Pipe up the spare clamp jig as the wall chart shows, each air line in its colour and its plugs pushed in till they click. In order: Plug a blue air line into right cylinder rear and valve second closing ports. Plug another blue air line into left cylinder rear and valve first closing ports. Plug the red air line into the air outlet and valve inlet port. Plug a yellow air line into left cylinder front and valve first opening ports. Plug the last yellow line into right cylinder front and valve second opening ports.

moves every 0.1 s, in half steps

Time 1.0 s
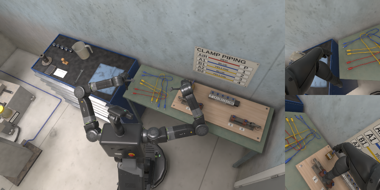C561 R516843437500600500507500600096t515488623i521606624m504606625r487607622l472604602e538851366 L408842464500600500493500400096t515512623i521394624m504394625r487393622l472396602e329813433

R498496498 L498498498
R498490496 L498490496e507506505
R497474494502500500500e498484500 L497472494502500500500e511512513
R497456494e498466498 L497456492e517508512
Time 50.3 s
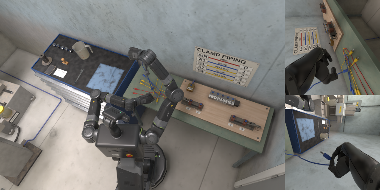C561 R442761468505564577400500507000t518538607i519552609m507545562r490543556l478542551e498789403 L447865441512562578401499515012t517472607i518434607m506456575r490460566l479461560e346845438

hold
hold
hold
hold
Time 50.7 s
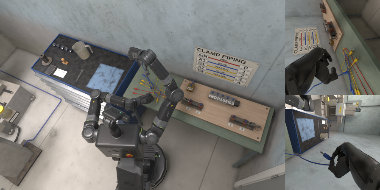C561 R442761468505564577400500507000t518538607i519552609m507545562r490543556l478542551e498789403 L447865441512562578401499515012t517472607i518434607m506456575r490460566l479461560e346845438

hold
hold
hold
hold
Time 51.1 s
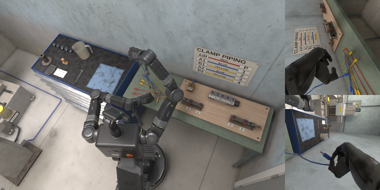C561 R442761468505564577400500507000t518538607i519552609m507545562r490543556l478542551e498789403 L447865441512562578401499515012t517472607i518434607m506456575r490460566l479461560e346845438

hold
hold
hold
hold
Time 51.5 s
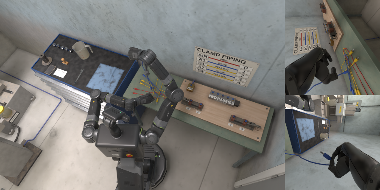C561 R442761468505564577400500507000t518538607i519552609m507545562r490543556l478542551e498789403 L447865441512562578401499515012t517472607i518434607m506456575r490460566l479461560e346845438

hold
hold
hold
hold
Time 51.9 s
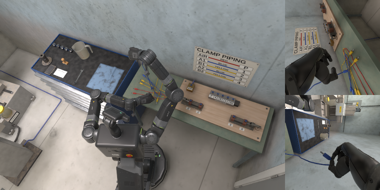C561 R442761468505564577400500507000t518538607i519552609m507545562r490543556l478542551e498789403 L447865441512562578401499515012t517472607i518434607m506456575r490460566l479461560e346845438

hold
hold
hold
hold
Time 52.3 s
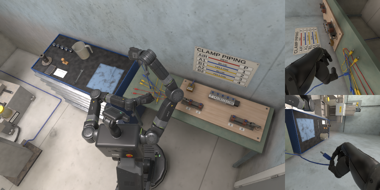C561 R442761468505564577400500507000t518538607i519552609m507545562r490543556l478542551e498789403 L447865441512562578401499515012t517472607i518434607m506456575r490460566l479461560e346845438

hold
hold
hold
hold
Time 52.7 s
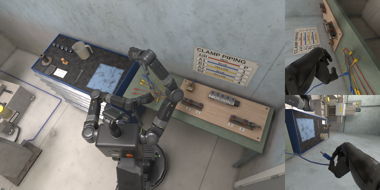C561 R442761468505564577400500507000t518538607i519552609m507545562r490543556l478542551e498789403 L447865441512562578401499515012t517472607i518434607m506456575r490460566l479461560e346845438

hold
hold
hold
hold
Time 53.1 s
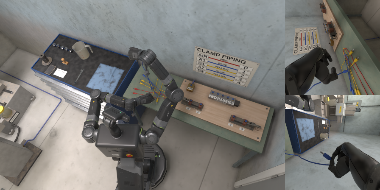C561 R442761468505564577400500507000t518538607i519552609m507545562r490543556l478542551e498789403 L447865441512562578401499515012t517472607i518434607m506456575r490460566l479461560e346845438

hold
hold
hold
hold
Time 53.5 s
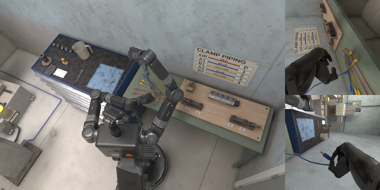C561 R442761468505564577400500507000t518538607i519552609m507545562r490543556l478542551e498789403 L447865441512562578401499515012t517472607i518434607m506456575r490460566l479461560e346845438

hold
hold
hold
hold
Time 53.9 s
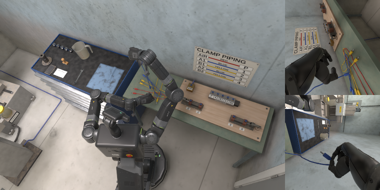C561 R442761468505564577400500507000t518538607i519552609m507545562r490543556l478542551e498789403 L447865441512562578401499515012t517472607i518434607m506456575r490460566l479461560e346845438

hold
hold
hold
hold
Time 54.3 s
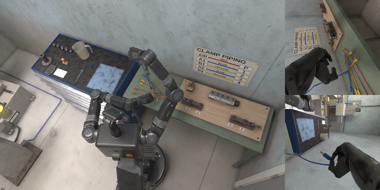C561 R442761468505564577400500507000t518538607i519552609m507545562r490543556l478542551e498789403 L447865441512562578401499515012t517472607i518434607m506456575r490460566l479461560e346845438

hold
hold
hold
hold
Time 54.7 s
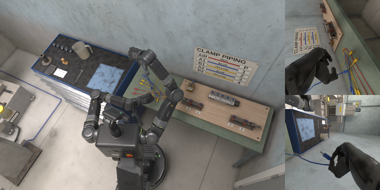C561 R442761468505564577400500507000t518538607i519552609m507545562r490543556l478542551e498789403 L447865441512562578401499515012t517472607i518434607m506456575r490460566l479461560e346845438

R490500501
R482502506
R473506511
R467508515
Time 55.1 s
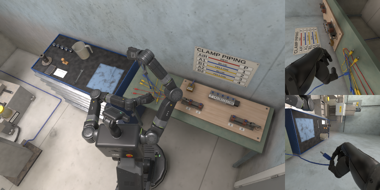C561 R439762470505564577400500507000t518538607i519552609m507545562r490543556l478542551e496790404 L447865441512562578401499515012t517472607i518434607m506456575r490460566l479461560e346845438

R469512513
R479512508
R493512509500500500500
R503512514
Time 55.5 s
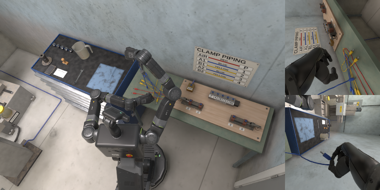C561 R436765472505564576400500507000t518538607i519552609m507545562r490543556l478542551e495791406 L447865441512562578401499515012t517472607i518434607m506456575r490460566l479461560e346845438

R512508525
R520504536
R520502540e494502505
R520502540
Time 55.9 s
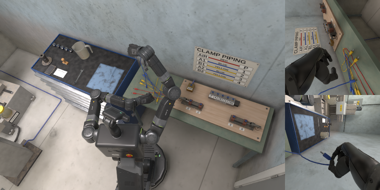C561 R440767481505565576400500507000t518538607i519552609m507545562r490543556l478542551e494792408 L447865442512562578401499515012t517472607i518434607m506456575r490460566l479461560e346845438

R517500528
R510500519 L498498498
hold
hold
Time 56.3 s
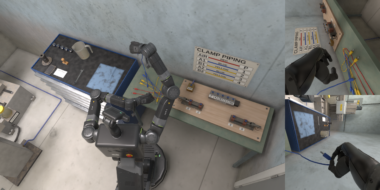C561 R442767485505565576400500507000t518538607i519552609m507545562r490543556l478542551e493792409 L447865442512562578401499515012t517472607i518434607m506456575r490460566l479461560e346845438

hold
hold
hold
R498498498
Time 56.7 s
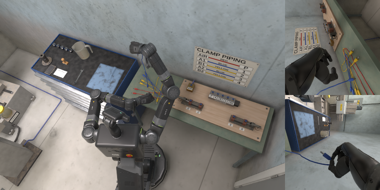C561 R442767485505564576400500507000t518538607i519552609m507545562r490543556l478542551e493792409 L447865442512562578401499515012t517472607i518434607m506456575r490460566l479461560e346845438

L498498500
L493502507502504498500
L488510517504510498500
L481522536506518497500
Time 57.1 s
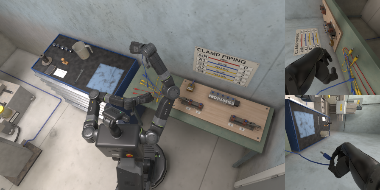C561 R443767485505564576400500507000t518538607i519552609m507545562r490543556l478542551e493792409 L446867443515560578402500519012t517472607i518434607m506456575r490460566l479461560e343846438

L475532555508524497500
L467542572510530497500
L464546580512534497500
L466546582512534497500
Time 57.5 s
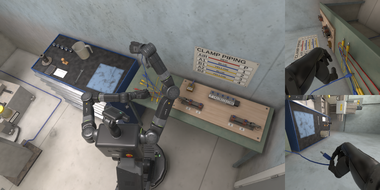C561 R442767485505564576400500507000t518538607i519552609m507545562r490543556l478542551e493792409 L440876460534554577409499542012t517472607i518434607m506456575r490460566l479461560e326848435

L473544577510532497500e459450496
L487536568508524497500e492434505
L498528560506516497500
L509520547
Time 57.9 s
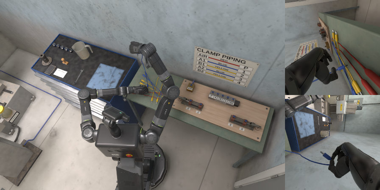C561 R442767485505564576400500507000t518538607i519552609m507545562r490543556l478542551e493792409 L438884475547549573417498555012t517472607i518434607m506456575r490460566l479461560e323837436

L513512535502504500500
L514506521
L509502511
L502502504
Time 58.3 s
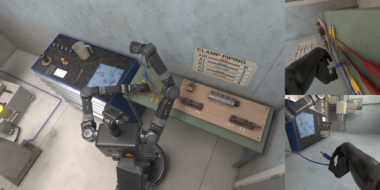C561 R442767485505564576400500507000t518538607i519552609m507545562r490543556l478542551e493792409 L440886479548549573417497556012t517472607i518434607m506456575r490460566l479461560e329830437

hold
hold
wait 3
L500498496
L502498496
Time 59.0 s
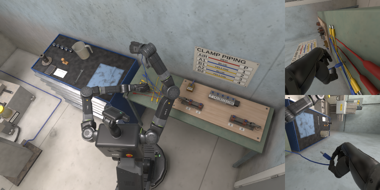C561 R442767485505564576400500507000t518538607i519552609m507545562r490543556l478542551e493792409 L440886479548549573417497556012t517472607i518434607m506456575r490460566l479461560e330830437

hold
hold
hold
L500498502
L505498508
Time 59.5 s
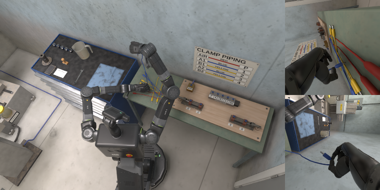C561 R442767485505564576400500507000t518538607i519552609m507545562r490543556l478542551e493792409 L441886479548549573417497556012t517472607i518434607m506456575r490460566l479461560e330830437

L510498515498500498500
L510500519t500498500i500502501
L508498517t500498499i500502500m500500499l500500499
L505498512t501493498i501506498m500500497r500500498l500500498
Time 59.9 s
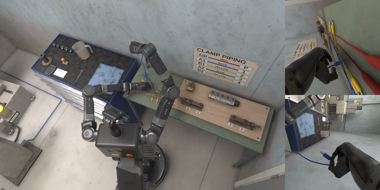C561 R442767485505564576400500507000t518538607i519552609m507545562r490543556l478542551e493792409 L443886483548549572417499556010t517470606i518435608m506456575r490460566l479461560e336824438

L503498506500498502500t500499499i500502499m500500499r499500500l500500499
Lt501496498i501505498m500500499r500500498l500500499
L498496496500500500500t500503501i500500501m500500502r500500501l500500501
Lt500502501i500498501
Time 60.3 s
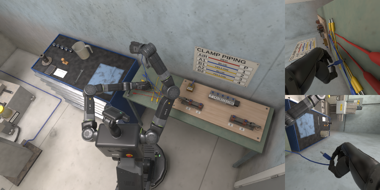C561 R442767485505564576400500507000t518538607i519552609m507545562r490543556l478542551e493792409 L444886484548550573417498556004t518467605i518440606m506456573r490460565l478461558e338823438

Lt499498502i500503502
L498498498
hold
Lt500496500i501506500
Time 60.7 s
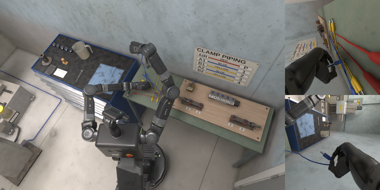C561 R442767485505564576400500507000t518538607i519552609m507545562r490543556l478542551e493792409 L443886484548550572417498556001t517465607i518442608m506456574r490460566l478461559e338823438

hold
Li500506500
Lt500498500i500505499
Lt500497499i501505498
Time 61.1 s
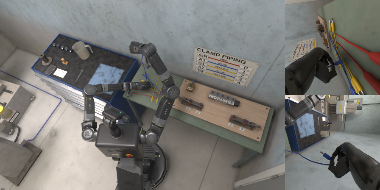C561 R442767485505564576400500507000t518538607i519552609m507545562r490543556l478542551e493792409 L443886484548550572417498556000t517463607i519447609m507456574r490460566l478461559e338823438

Lt500495499i501505498
Lt500499499i500502499
Lt501491495i502509494m500500498r500500499l501500499
Lt503483488i504517487m500500497r500500497l501500497
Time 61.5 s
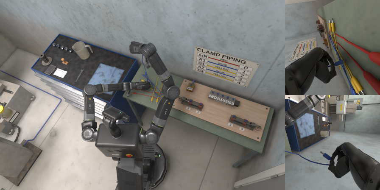C561 R442767485505564576400500507000t518538607i519552609m507545562r490543556l478542551e493792409 L443886484548550572417498556000t517463607i519448609m507456574r490460566l478461559e338823438

Lt503477484i505521482m500500497
Lm500500497r500500497
Lt503481488i504517487m500500497r500500497l501499497
Lt502486491i503514490m500500497
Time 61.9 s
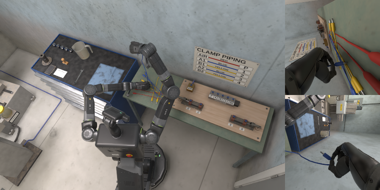C561 R442767485505564576400500507000t518538607i519552609m507545562r490543556l478542551e493792409 L443886484548550572417498556000t518462607i519449608m507456570r490460562l479461556e338823438

Lt501489494i502511493m500500497r500500497
Lm500500497r500500497l500500498
L500492500m500500497l500500498
L500480502i502511492m500500497r500499497l500500498
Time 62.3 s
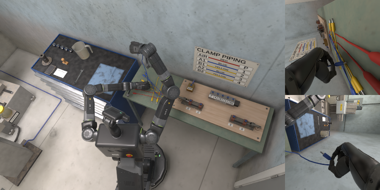C561 R442767485505564576400500507000t518538607i519552609m507545562r490543556l478542551e493792409 L444886484548550572417498556000t518462607i519449609m507456566r490460559l479460553e338822438

L502470502m500500497l500499498
L502466502
L502474500m500499498r499499499
Ll500499500
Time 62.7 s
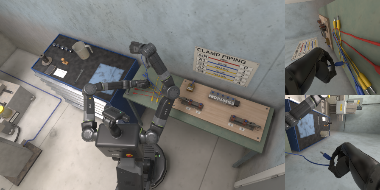C561 R442767485505564576400500507000t518538607i519552609m507545562r490543556l478542551e493792409 L444880485548550572417498556000t518462607i519449609m507456563r490459557l479459551e340816436

Lr499498499
hold
hold
hold
R497502492 L498486498
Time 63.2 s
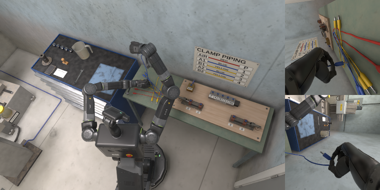C561 R442767485505564576400500507000t518538607i519552609m507545562r490543556l478542551e493792409 L444880485548550572417498556000t518462607i519449609m507455562r490457556l478458551e341815436

R497510486502498500500 L498472498
R496518480506496497500 L493454495500498498500
R496524476506496497500 L485440487500496498500e485456485
R495532472508496499500 L466428481502494496500
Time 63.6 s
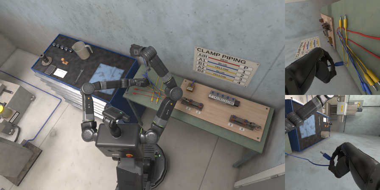C561 R442770482505562578400501505000t518538607i519552609m507545562r490543556l478542551e498796408 L444873485547550573417499555000t518462607i519449609m507455562r490457556l478458551e339809434

R495540466508494499500 L449426473503492494500
R492546461510492497500t501513492i502488492 L434432466501488492500t502487492i503512491
R490552457512490497500t501512493i502489493e552544479 L424438461501486492500
R492558455512490497500t501514491i502487491e554544473 L418438460503486492500t502485491i503514490
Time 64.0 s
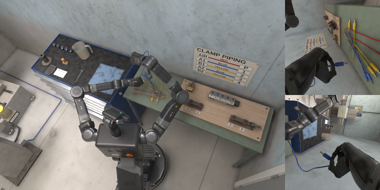C561 R441780475502556583400502501000t518538607i519552609m507545562r490543556l478542551e509806405 L432859479544547577413502549000t517462607i519449609m507455562r490457556l478458551e316817431

R495558452512490499500t502517489i503485489 L417438458505486491500t503483489i504516488
R497558452512490499500t502519487i504483487 L417438458505484489500t503481487i504517486
R496556454512490497500t502521486i504482486 L420440460503484490500t503479486i505519485
R494556454512490497500t502520486r499500499 L420440460503484490500t503477484i505521483
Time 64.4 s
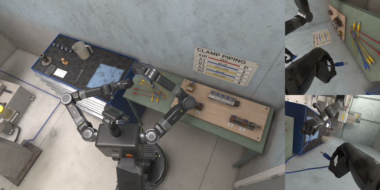C561 R440794464496547588400504493000t518538607i519552608m507545562r490543556l478542551e519815399 L412844470537540584408508537000t517462607i519449608m507455562r490457556l478458551e296823421

R494558454510490499500t502516489i504485489 L420440460503484492500
R496558456510490499500t502518488i504484488 L422440459503486492500
R496554458512490497500t501515491i503487491m500500499l500500499 L422438459503486490500
R496550460510492497500t501512493i502489493 L422440459501484490500
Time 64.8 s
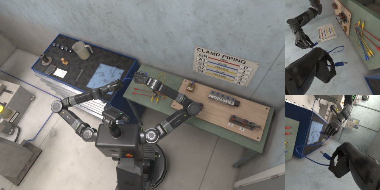C561 R439806455490539591401507487000t518538607i519552609m507545562r489543556l478542551e526824391 L394831461530535589405513527000t517462607i519449608m507455562r490457556l478458551e282822407

R496544464508492497500t501510494i502491494m499500500l501500500 L422440459501484492500
R497536470508494499500t500507496i501494496m500500502r500500501l501499501 L430446463501486492500
R498530476506494499500t500506497i501495497m500499504r500499503l501499503 L441454470501490492500i505521482
R498522482504496498500m500499505r500498504l501499504 L458466480502492496500
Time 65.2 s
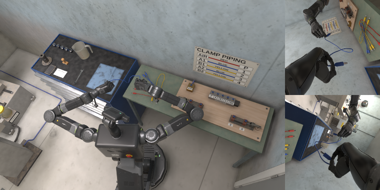C561 R438814449487534593402508483000t518538608i519552609m506545563r489543556l478542551e531830384 L380821454523533592403518518000t517462607i519449608m507455562r490457556l478458551e272822391

R499514488502498498500m500499504l501499503 L475478488502494498500
R500508496502498500500m500500503r500499502l501499502 L489490495
Ri500494496
Rr500500501l500500501
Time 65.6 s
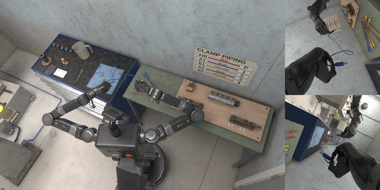C561 R438817447485532593402509481000t518538608i520552609m507544568r490541560l479540555e531831382 L375817452521531593403520515000t517462607i519449608m507455562r490457556l478458551e270823388

Rm500500501
Rt500506496
Rt500507496
R502498500i501493495m500500499r500500499l501500499
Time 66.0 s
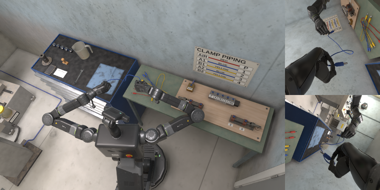C561 R438817447485532593402509481000t518538608i519552609m507544569r490541561l478540555e531831382 L375817452521532593403520515000t517462607i519449608m507455562r490457556l478458551e270823388

Rt500506496i501494496 L500498502
Rl501500500
Rt500507496
Rt500506497
